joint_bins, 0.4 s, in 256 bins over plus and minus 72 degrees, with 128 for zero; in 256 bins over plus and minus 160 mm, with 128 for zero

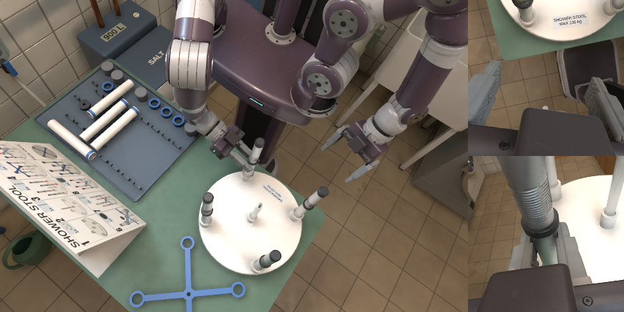R joints -34 56 33 111 -53 -82 -18, 244 149 131, -3 94 -35, 100 3 0, 24. L joints 92 -6 34 139 46 31 -156, 138 342 239, 37 -15 -92, -37 -93 0, 94. Torso joints 825. Base. Camera 618 258 968, -39 -18 -90, -60 79 10

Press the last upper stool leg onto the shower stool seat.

128 128 128 128 129 128 127 100 128 128 128 128 127 128 128 146 128 128 128 128
